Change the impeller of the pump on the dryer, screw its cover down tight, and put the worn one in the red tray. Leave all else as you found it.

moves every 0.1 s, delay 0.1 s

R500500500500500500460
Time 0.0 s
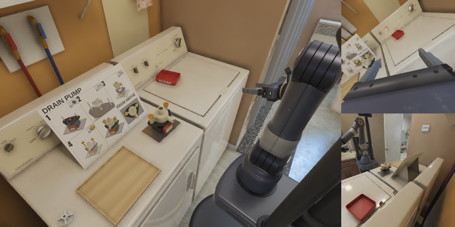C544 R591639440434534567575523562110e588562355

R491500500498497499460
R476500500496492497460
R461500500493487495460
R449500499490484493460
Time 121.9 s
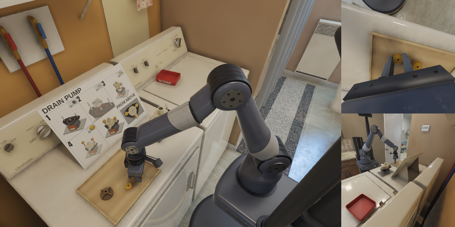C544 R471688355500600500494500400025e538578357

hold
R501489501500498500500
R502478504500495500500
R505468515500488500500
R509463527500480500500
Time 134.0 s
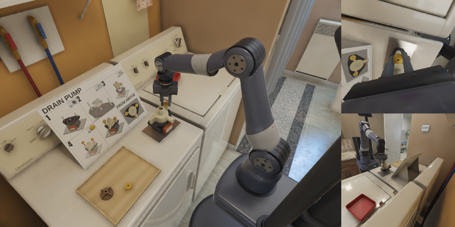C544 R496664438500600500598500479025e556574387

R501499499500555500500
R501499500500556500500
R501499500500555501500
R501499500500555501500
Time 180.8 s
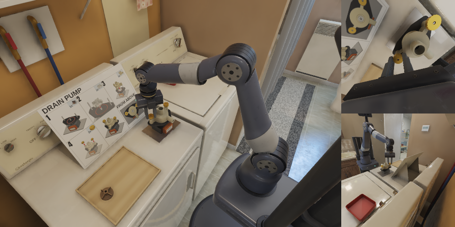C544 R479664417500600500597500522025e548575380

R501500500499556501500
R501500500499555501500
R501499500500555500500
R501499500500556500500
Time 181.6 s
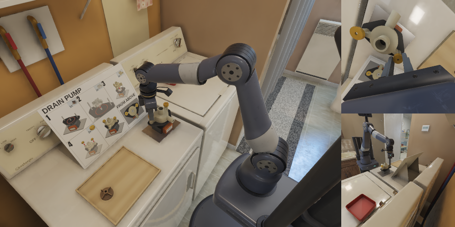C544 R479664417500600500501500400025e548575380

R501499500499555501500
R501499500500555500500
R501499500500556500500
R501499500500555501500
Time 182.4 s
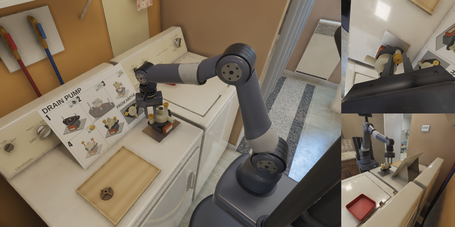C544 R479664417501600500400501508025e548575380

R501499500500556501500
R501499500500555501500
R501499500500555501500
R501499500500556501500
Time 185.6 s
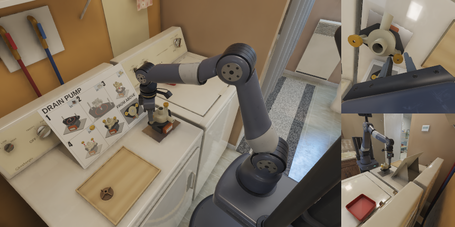C544 R479664417500600500527500404034e548575380

R502499500500445500500
R501499500501445500500
R501499500501445500500
R501499500500445500500
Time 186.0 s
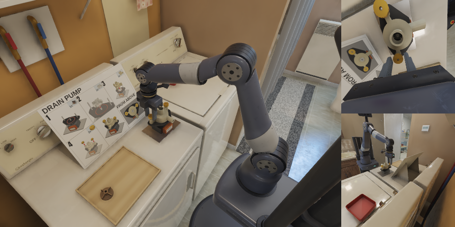C544 R479664417500600500589500455034e549575380

R501500500500445500500
R501500500501444500500
R501499500501444500500
R501499500500444500500
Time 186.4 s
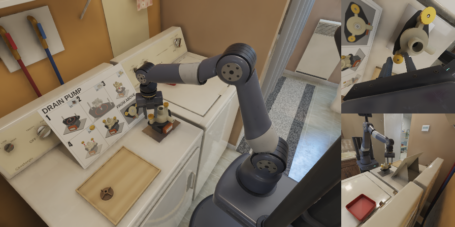C544 R479664417500600500593500536034e549575380

R501499500500449500487
R502499500500468500500
R502499500500492500500
R501500500500521500500
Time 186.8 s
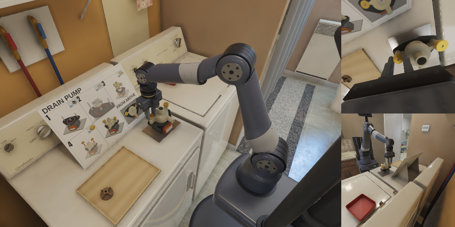C544 R479664417500600500567500575025e549575381

R501500500500544500500
R501500500500554500500
R501500500500555500500
R501500500500555500500
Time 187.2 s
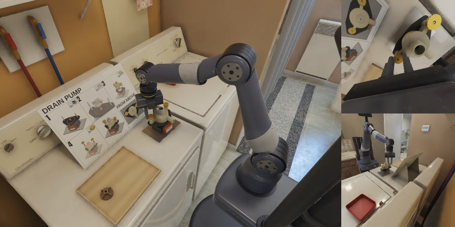C544 R479664417500600500598500522025e548575380

R501500500500556500500
R501500500500555501500
R501500500500555501500
R501500500499556501500
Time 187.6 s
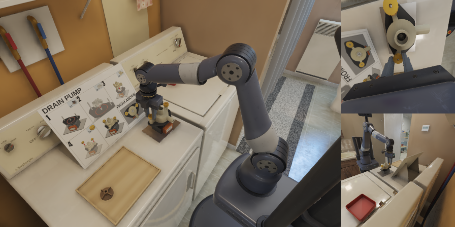C544 R479664417500600500582500442025e548575380

R501500500499556501500
R501500500500555500500
R501500500500556500500
R501500500500555501500
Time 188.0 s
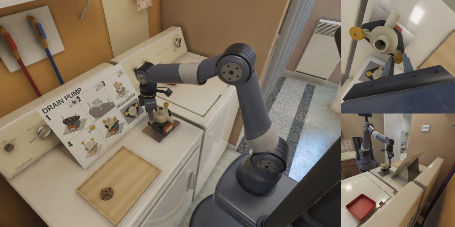C544 R479664417500600500501500400025e548575380

R501499500500555501500
R501500500499556501500
R501500500499556501500
R501499500499556500500
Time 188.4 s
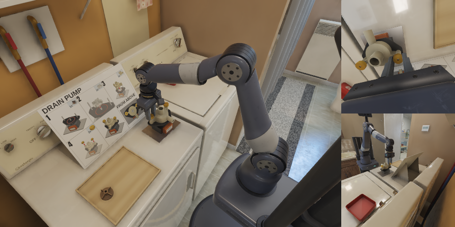C544 R479664417500600500434500424025e548575380

R501499500500555500500
R501499500500555501500
R501499500500556501500
R501499500500555501500
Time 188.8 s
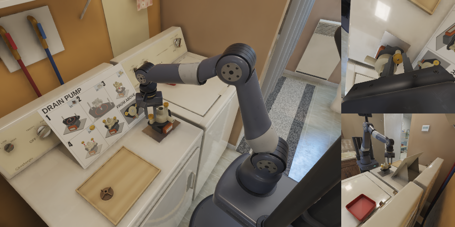C544 R479665417500600500400500508025e548575380

R501499500500555501500
R501499500500555501500
R501499500500556501500
R501499500500557501500
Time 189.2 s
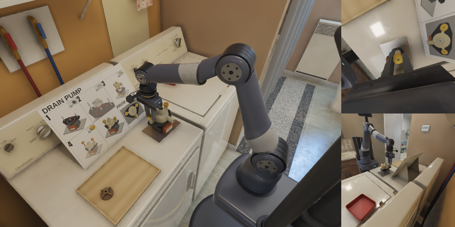C544 R479665417501600500439500579025e548575381

R501499500500555501500
R501499500500555501500
R501499500500552501500
R501499500500532501500
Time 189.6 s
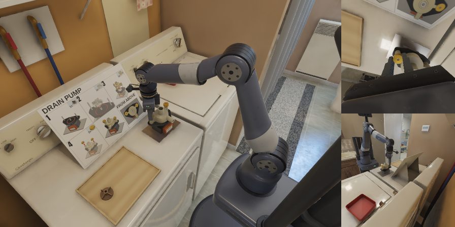C544 R479665417500600500507500600025e548575381

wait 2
R501499500500500500500
hold
R501499500500500500515
R501499500500499500509
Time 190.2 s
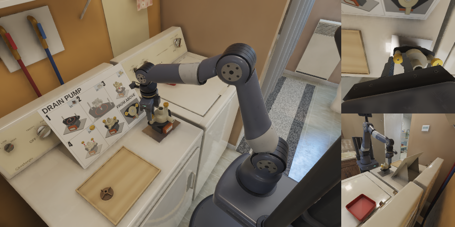C544 R479665417500600500525500597025e548575380

R502500500500495500500
R502500500500477500500
R501499500500459500500
R501499500500450500500
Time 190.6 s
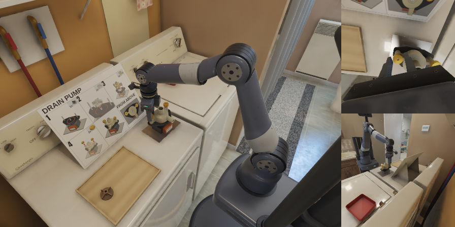C544 R479665417500600500510500599034e548575381

R501500500500448500500
R501500500500448500500
R501499500501449500500
R501499500501449500500
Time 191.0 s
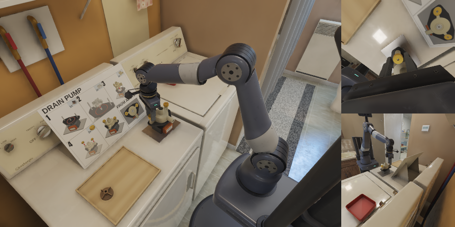C544 R479665417500600500432500573034e548575381

R501499499500449500500
R501499500500449500500
R502499500500448500500
R502499500500449499500
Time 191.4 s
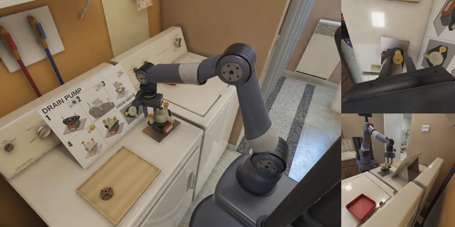C544 R479665417500600500400500505034e549575380

R501500500501448499500
R500500500500449500500
R501499500500448500500
R502499500500449500500
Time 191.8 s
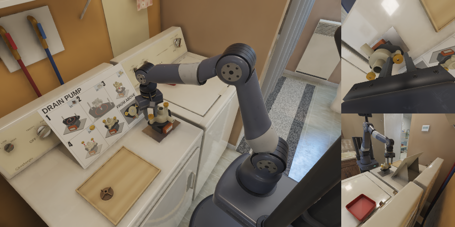C544 R479665417500600500426500433034e548575381

R501499500500450500500
R501499500500449500500
R501500500501449500500
R501499500501448500500
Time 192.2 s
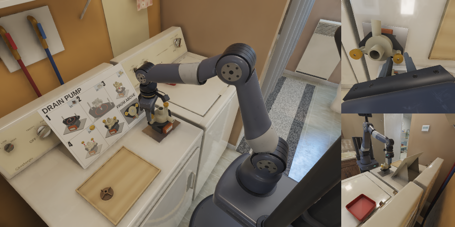C544 R479665417500600500493500400034e548575381

R501499500500452500466
R501499500500469500500
hold
hold
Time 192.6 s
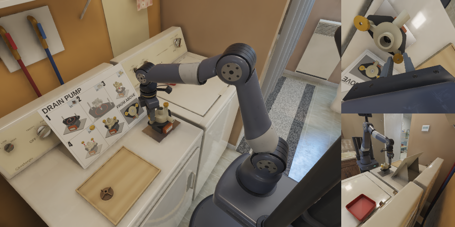C544 R479665417500600500547500412025e548575381

R501499500500500500500
hold
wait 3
R501499500500520500500
R501499500500540500500
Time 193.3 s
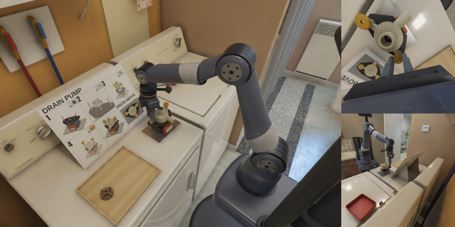C544 R479665417500600500544500410025e548575381

R501499500500548500500
R501499500500548500500
R501499500500548500500
R501499500500547501500
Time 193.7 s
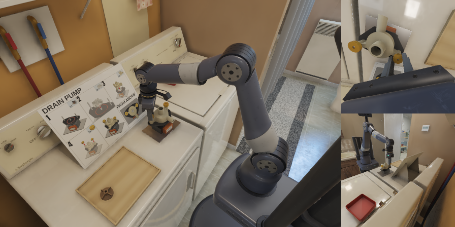C544 R479665417500600500474500403025e548575381

R501499500500547501500
R501499500499547501500
R501499500499539501500
R501499500500531501500
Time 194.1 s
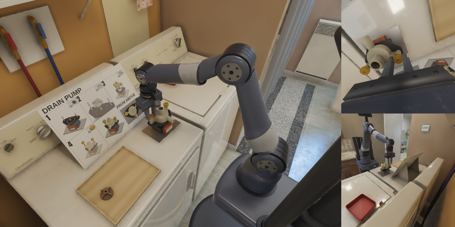C544 R479665417500600500423500436025e548575380

R501499500500527501500
R501499500500527501500
R501499500500526501500
R501499500500525501500
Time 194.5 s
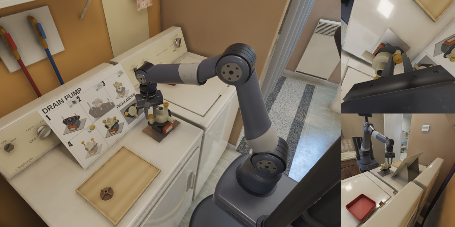C544 R479665417500600500402501480025e548575380

R501499500500519501500
R501499500499513501500
R501499500499509501500
R501499500500509501500
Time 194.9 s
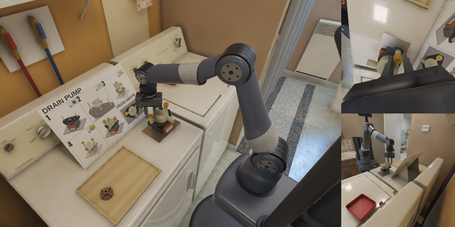C544 R479665417500600500400500505025e548575381

R501499500500509500500
R501499500500499500500
hold
hold
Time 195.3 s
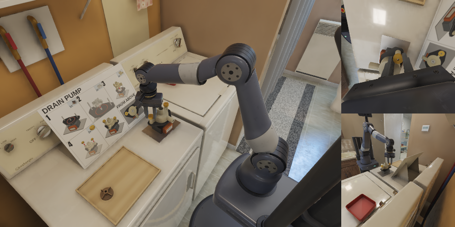C544 R479665417500600500400500510025e548575381

hold
hold
R501499500500515500500
R501499500500528500500
R501499500500521500500
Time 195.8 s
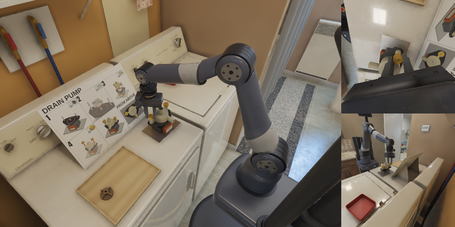C544 R479665417500600500403500524025e548575381

R501499500500508500500
hold
hold
R501499500500501500515
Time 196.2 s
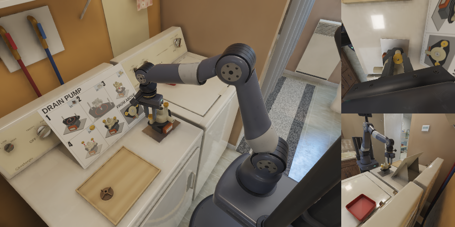C544 R479665417501600500406501535025e548575381

R501499500500501500513
hold
hold
hold
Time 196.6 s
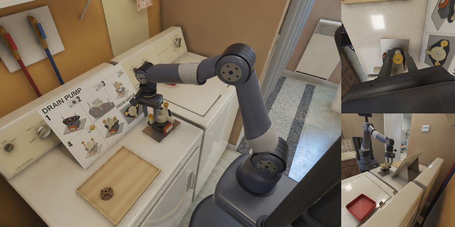C544 R479665417501600500407501536038e548575381

hold
R501491500
R501482499500500501524
R500477496500501502500
R497477490500503503500
R491480478501505505500
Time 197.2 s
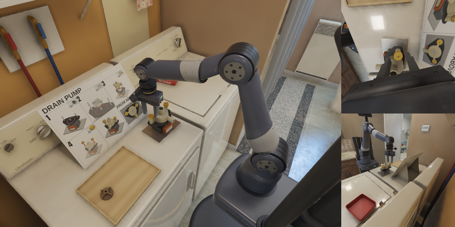C544 R478657416499600500407499537051e551573378

R485485464501507508500
R481493454499510512500
R478499448498513514500
R477503446495515516500
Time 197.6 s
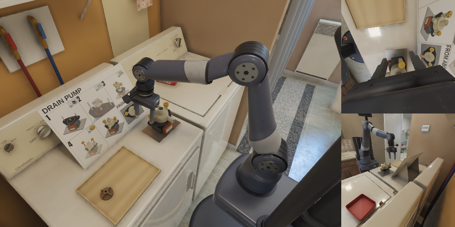C544 R471653399485599501414486549062e556569370

R477505447493516517500
R479507450490517516500
R479509450487517515500
R479511451485516515500
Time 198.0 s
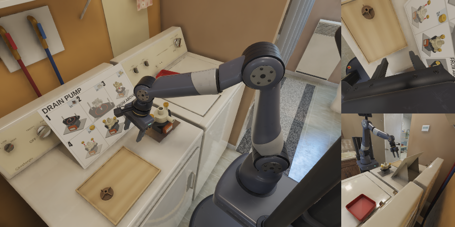C544 R461656376462593497433475571062e559567364

R479513451483515514500
R479516449481514513500
R479519448481513512500
R482522454483510509500
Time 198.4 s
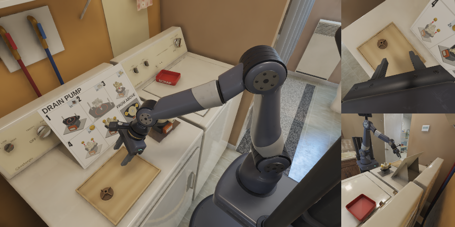C544 R453661357445583487453483587062e557568360

R485524461485506507500
R491522475489504505500
R496518488494503503500
R499510496497501501500
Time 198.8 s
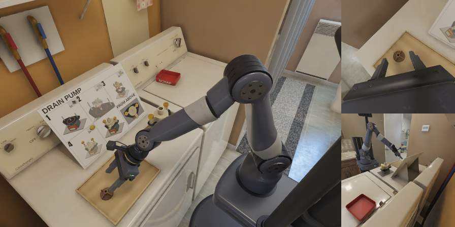C544 R446672340435572477465499594062e546573356

hold
hold
hold
hold
hold
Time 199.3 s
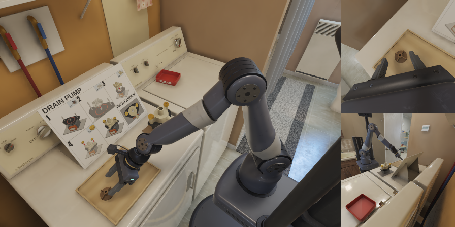C544 R446673339435572476465500594062e546573356

hold
R492506498500500500468
R484513495
R484518495
R490517497
R496516499
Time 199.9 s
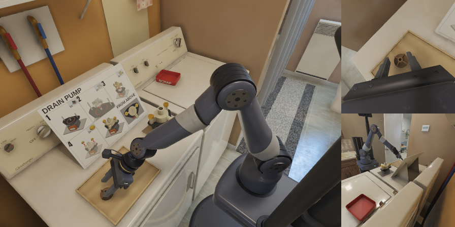C544 R440678337435572476465500594044e539577355

R500515500
R502509501
hold
hold
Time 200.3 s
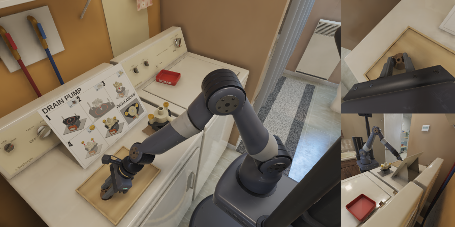C544 R439685337435572476465500594030e535580355

R501499500500501500470
hold
hold
hold
